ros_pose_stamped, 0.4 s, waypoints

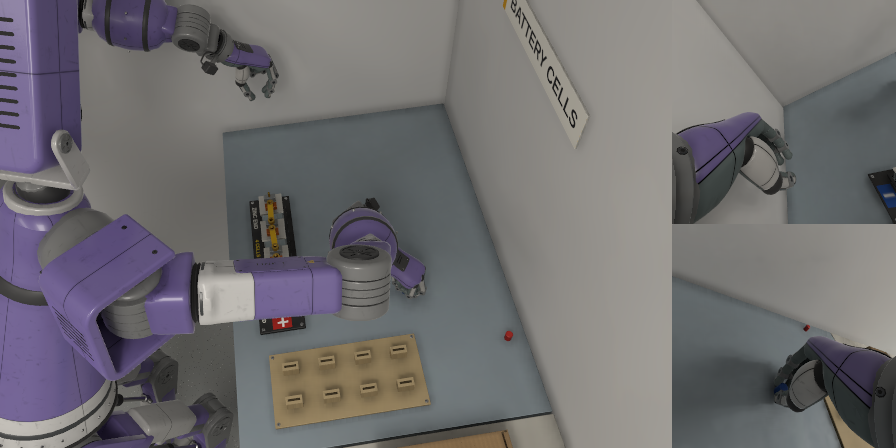R 508 -348 20, 0 0 -100, 27 -96 0, 6, tips 14 37 124, 24 58 126, 6 59 125, -10 41 62. L 594 123 243, 0 0 -100, -91 42 0, 18, tips 15 -30 124, 23 -63 125, 6 -63 126, -10 -40 66. Base. Camera -60 -689 1179, 42 39 -82, 64 -77 -4
right_pose: {position: {x: 0.5077, y: -0.3484, z: 0.0200}, orientation: {x: -0.990, y: -0.138, z: 0.000, w: 0.001}}
right_gripper: {position: 0.0064}
right_thumb: {thumb_x: 0.0143, thumb_y: 0.0370, thumb_z: 0.1245}
right_index: {index_x: 0.0241, index_y: 0.0577, index_z: 0.1256}
right_middle: {middle_x: 0.0060, middle_y: 0.0591, middle_z: 0.1251}
right_ring: {ring_x: -0.0099, ring_y: 0.0405, ring_z: 0.0621}
left_pose: {position: {x: 0.5943, y: 0.1234, z: 0.2426}, orientation: {x: 0.536, y: -0.844, z: -0.001, w: 0.001}}
left_gripper: {position: 0.0180}
left_thumb: {thumb_x: 0.0151, thumb_y: -0.0300, thumb_z: 0.1241}
left_index: {index_x: 0.0233, index_y: -0.0630, index_z: 0.1254}
left_middle: {middle_x: 0.0060, middle_y: -0.0630, middle_z: 0.1257}
left_ring: {ring_x: -0.0097, ring_y: -0.0400, ring_z: 0.0658}
base: {forward: 0.0000, left: 0.0000, turn_left: 0.000}

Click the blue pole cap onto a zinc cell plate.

right_pose: {position: {x: 0.5054, y: -0.3216, z: 0.0682}, orientation: {x: -0.988, y: -0.157, z: -0.002, w: 0.001}}
right_gripper: {position: 0.0000}
right_thumb: {thumb_x: 0.0157, thumb_y: 0.0451, thumb_z: 0.1220}
right_index: {index_x: 0.0229, index_y: 0.0525, index_z: 0.1240}
right_middle: {middle_x: 0.0060, middle_y: 0.0563, middle_z: 0.1239}
right_ring: {ring_x: -0.0099, ring_y: 0.0405, ring_z: 0.0594}
left_pose: {position: {x: 0.5942, y: 0.1234, z: 0.2427}, orientation: {x: 0.536, y: -0.844, z: 0.000, w: 0.001}}
left_thumb: {thumb_x: 0.0152, thumb_y: -0.0296, thumb_z: 0.1243}
left_index: {index_x: 0.0232, index_y: -0.0627, index_z: 0.1254}
left_middle: {middle_x: 0.0060, middle_y: -0.0631, middle_z: 0.1256}
left_ring: {ring_x: -0.0098, ring_y: -0.0400, ring_z: 0.0659}
base: {forward: 0.0000, left: -0.0001, turn_left: 0.000}
